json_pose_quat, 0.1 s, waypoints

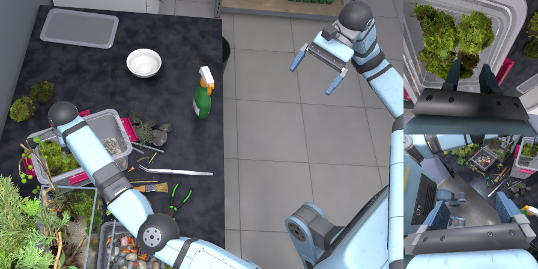R 445 -82 488, -9 80 -60, 99 13 2, 94. L 882 397 155, 20 3 -98, 93 -32 18, 40. Camera 240 595 1268, 30 -40 -87, -69 -71 9
{"right": {"position": [0.445, -0.082, 0.488], "rotation": [0.331, -0.584, -0.677, -0.302], "gripper": 0.094}, "left": {"position": [0.882, 0.397, 0.155], "rotation": [0.046, 0.809, 0.580, 0.090], "gripper": 0.040}}

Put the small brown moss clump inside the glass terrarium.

{"right": {"position": [0.444, -0.082, 0.489]}, "left": {"position": [0.886, 0.395, 0.158], "rotation": [0.049, 0.810, 0.578, 0.087], "gripper": 0.043}}
